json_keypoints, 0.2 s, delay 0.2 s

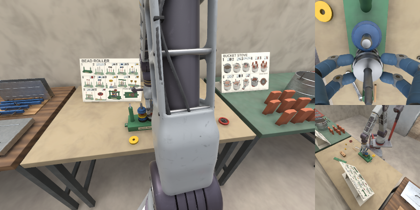R 610 -297 107, 0 0 -100, 68 -73 0, 42, tips 18 -29 131, 18 29 131, -18 29 131, -18 -29 131. Head -56 37. Camera 283 118 530, 45 -66 -60, -82 -57 0
{"arm": {"points": [609.7, -296.1, 227.0, 588.5, -273.9, 106.9, 630.8, -319.6, 107.1], "thumb": [18.0, -29.1, 131.3], "index": [18.4, 29.1, 131.0], "middle": [-18.4, 28.8, 130.9], "ring": [-18.4, -28.6, 131.1]}, "head": [-0.969, 0.646]}

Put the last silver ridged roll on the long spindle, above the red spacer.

{"arm": {"points": [609.7, -296.0, 228.1, 586.8, -271.9, 108.0, 632.5, -321.3, 108.2], "thumb": [18.0, -31.2, 131.4], "index": [18.4, 31.2, 131.1], "middle": [-18.4, 32.5, 130.8], "ring": [-18.4, -32.3, 131.1]}, "head": [-0.966, 0.646]}
